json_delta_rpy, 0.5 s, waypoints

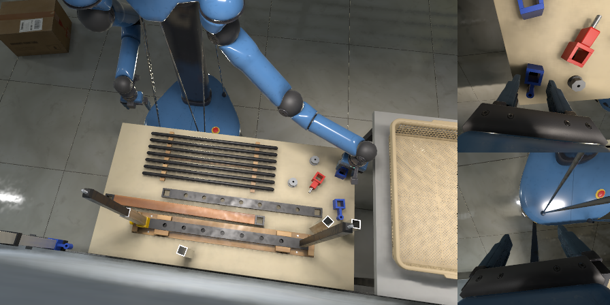R 141 -210 587, -7 0 -100, -8 100 0, 94. L 359 765 679, 0 0 -100, -28 -96 0, 55. Base. Camera 816 352 2010, -33 -6 -94, -14 99 -2

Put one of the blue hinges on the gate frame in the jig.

{"right": {"position": {"x": 0.1, "y": -0.1, "z": 0.0}}, "left": {"position": {"x": -1.6, "y": -0.3, "z": -47.5}, "rotation": {"roll": -0.3, "pitch": -0.3, "yaw": 0.0}}, "base": {"forward": 0.0, "left": 0.1, "turn_left": 0.0}}
